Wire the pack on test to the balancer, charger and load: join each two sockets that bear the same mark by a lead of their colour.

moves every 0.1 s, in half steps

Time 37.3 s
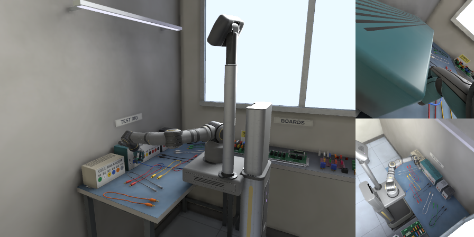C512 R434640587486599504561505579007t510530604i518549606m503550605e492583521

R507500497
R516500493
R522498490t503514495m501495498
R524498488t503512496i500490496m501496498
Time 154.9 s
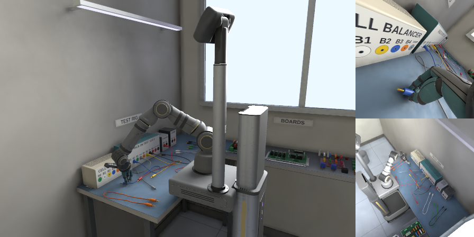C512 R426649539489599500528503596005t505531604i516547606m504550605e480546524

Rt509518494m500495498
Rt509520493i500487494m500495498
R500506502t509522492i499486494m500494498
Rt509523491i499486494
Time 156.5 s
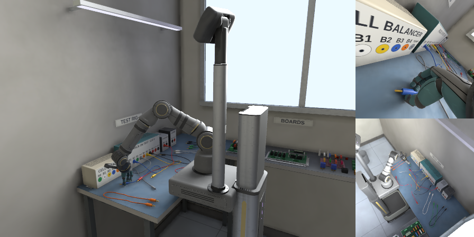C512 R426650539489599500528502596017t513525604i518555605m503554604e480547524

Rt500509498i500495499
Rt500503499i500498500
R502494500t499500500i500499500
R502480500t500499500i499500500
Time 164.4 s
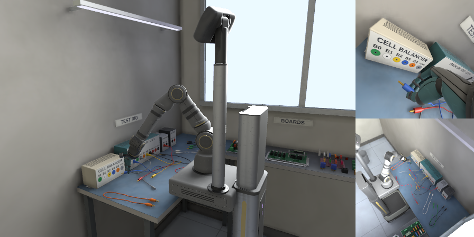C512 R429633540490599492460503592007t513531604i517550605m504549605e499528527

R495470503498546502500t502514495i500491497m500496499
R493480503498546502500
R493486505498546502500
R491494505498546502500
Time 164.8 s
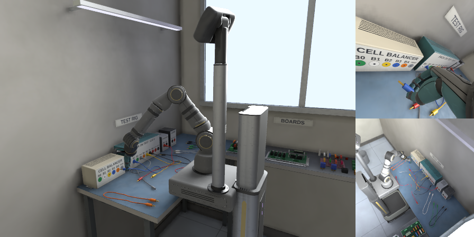C512 R428630540488599494484504599007t513531604i518551605m503549605e497529526

R491498506500548502500
R491504506500548502500
R489508506500546502500
R486512508500546502500
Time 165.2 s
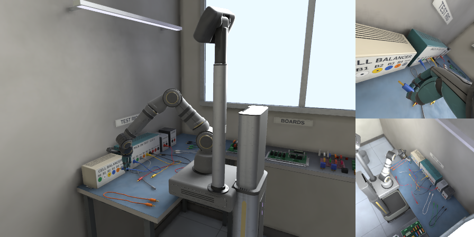C512 R426631542485599498516505599007t513531604i518551605m503550605e492533526

R484518509500546502500
R481524513500546502500
R479530515500546502500
R477534514500540502500
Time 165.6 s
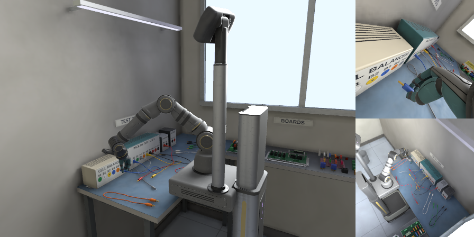C512 R422635544484599502543505590007t513531604i518551605m503550605e485540526

R477534514500532502500t502516494i499489496m500495498
R482528511500520502500t502518493i499488495m500494497
R488520510500512502500t502516494i500489496m500495498
R493510507t502514495i500490497
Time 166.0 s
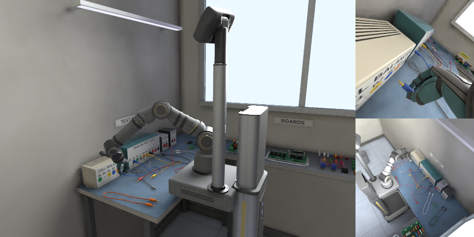C512 R419640545484599504554506584007t513531604i518550605m503549605e479548526

Rm501496498
R500500502
hold
hold
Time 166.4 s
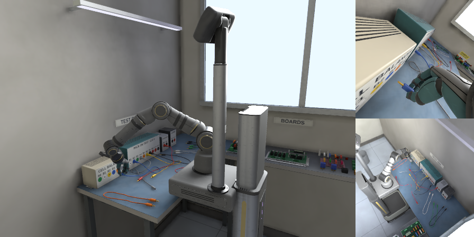C512 R419640546483599504554506584007t513531604i518550606m504549605e479548526

R486498508497504495500
R474500512495508491500
R471500515495508491500
R478502512
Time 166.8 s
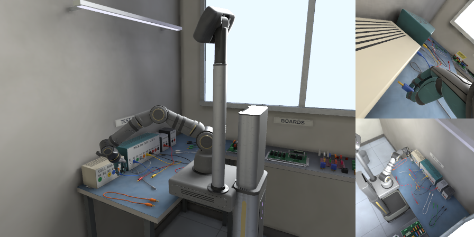C512 R415640547487599503557505582007t513531604i518550606m504549605e476553527

R486500510
R488500510
R488498508
R488498508
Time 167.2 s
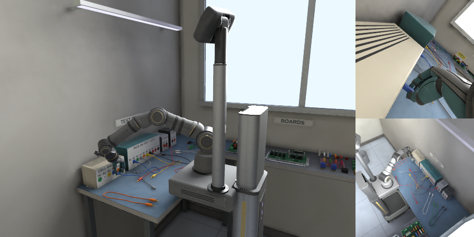C512 R413640549488599502558505581007t513531604i518550606m504549605e475556527

hold
Rt502515494i499489496m500495498
Rt502517493i499488495m500494498
Rt502519493i499487495
Rt503520492i499486495
R497498504t503523490i500484494m500492497
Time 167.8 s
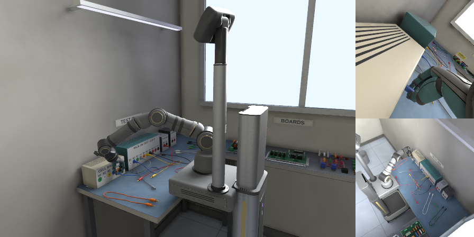C512 R412640549488599502558505582006t512531604i517551605m503549605e474557527

R493498505t504526488i500482492m500491496
R488498508t504526487i499481491
R484498509t504527487m501490496
R484498507i494482492
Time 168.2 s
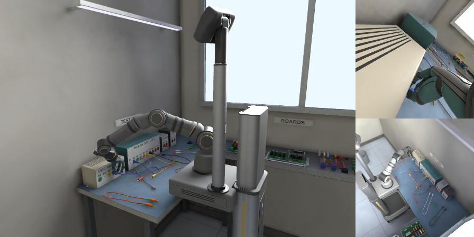C512 R411640550488599502558505581005t512531604i525548605m503549605e474558528

R483498505
R481498505
R479498504
R477498504
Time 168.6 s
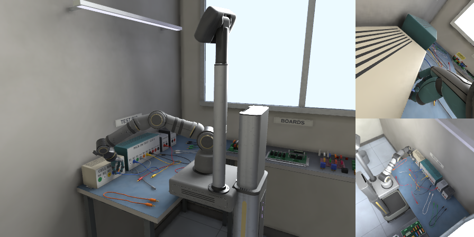C512 R411640550489599502559504581005t510532604i525548605m503550606e473560528

hold
R482500501
R487500502
R491502503
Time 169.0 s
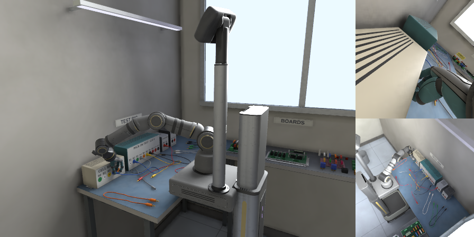C512 R410640550489599503559504581005t510532604i526549605m503550606e473561527

R496500501
R500500500
R504500499
R507500497
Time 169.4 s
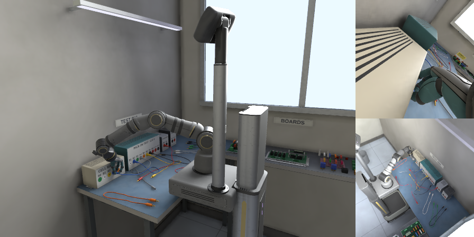C512 R410640550488599503558505581005t512531604i526549605m503549606e473560528

Rt505528486m501489495
hold
hold
R500500500i491483493
R500498500t502520491i491488495m500494496
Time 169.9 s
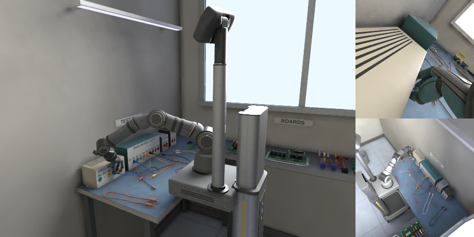C512 R410640550488599503558505581005t513531604i527549605m505549606e474559527

R502496498t501505497i491499498m499501498
R507492497t500493500i492505500m499506500
R513482494t500491500i497505500m499506500e511478506
R522470490498498500500t500491500i498505500e519464507
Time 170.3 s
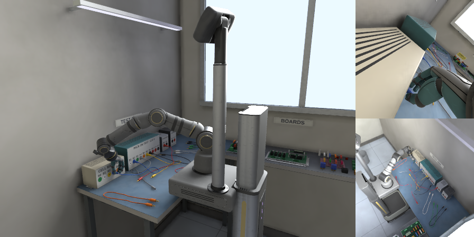C512 R411638549488599502558505582017t513525604i518554605m504555605e474557528

R540464481498494500500t500495500i499503500
R558468472496490499500t500499500
R560474470498488502500
R551482477498490500500
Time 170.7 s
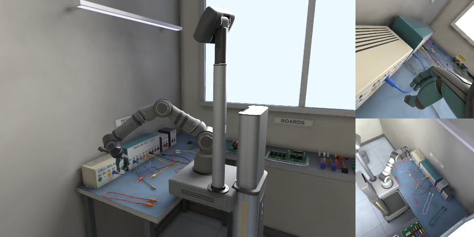C512 R420633545487599500553507585021t513523604i517556605m503556605e481546528

R531490485498494500500
hold
hold
hold
B499500500
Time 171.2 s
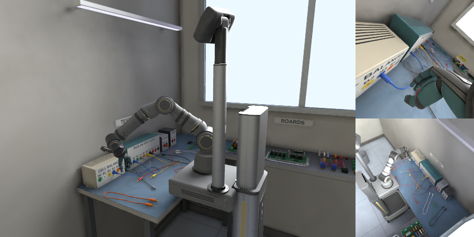C512 R423632543488599499551507586021t513523604i517556605m503556605e484542527

B491500500
B478499499
B468499499
B471499499
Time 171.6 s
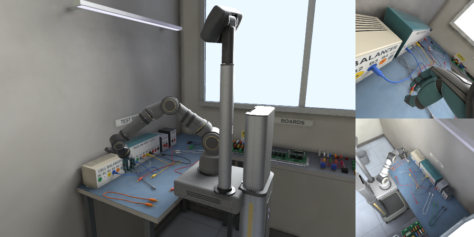C512 R431632539488599499551507585021t513523604i517556605m503556605e490542524

B484500500
hold
hold
hold
